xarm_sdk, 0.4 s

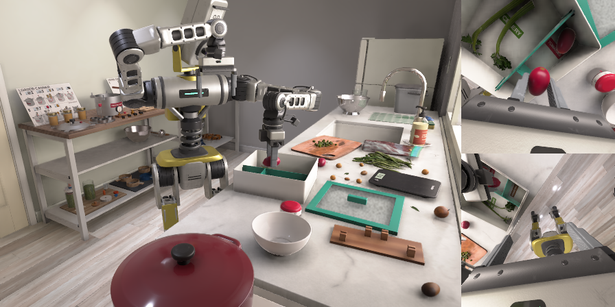R 276 39 344, 0 0 -100, 0 -100 0, 110. L 418 187 121, 0 0 -100, 98 -20 0, 37. Base. Camera 1329 -307 504, -88 33 -33, 35 94 0
right.set_servo_cartesian([276.4, 38.6, 343.7, 180.0, 0.0, 0.0])
right.set_gripper_position(850)
left.set_servo_cartesian([418.1, 187.4, 120.5, -179.7, -0.1, 78.5])
left.set_gripper_position(286)
base.move(0.0, 0.0, 0.0)

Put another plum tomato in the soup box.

left.set_servo_cartesian([418.4, 186.0, 120.6, -180.2, -0.1, 78.2])
left.set_gripper_position(276)
